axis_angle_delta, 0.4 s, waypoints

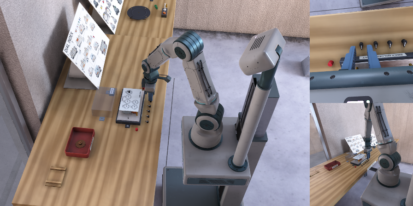R 331 -229 43, -1 1 -100, 8 100 1, 23. Base. Camera 309 1080 1489, 0 -66 -75, -100 -2 2

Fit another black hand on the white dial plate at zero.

position: 0.0 0.0 -2.9
base: 0.0 0.0 0.0
